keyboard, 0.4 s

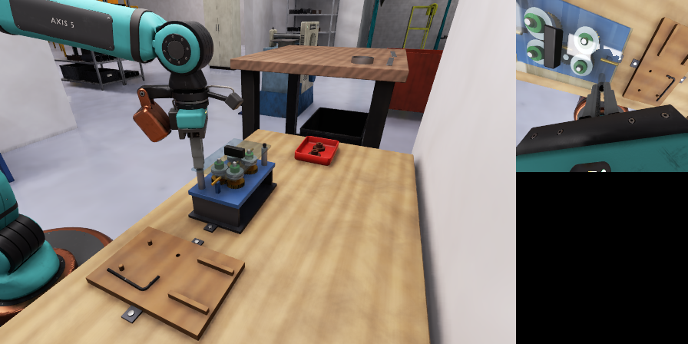R -128 267 519, 0 100 0, 10 0 -99, 8. Camera 412, 0 49 87, 100 0 0

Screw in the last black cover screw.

> z15
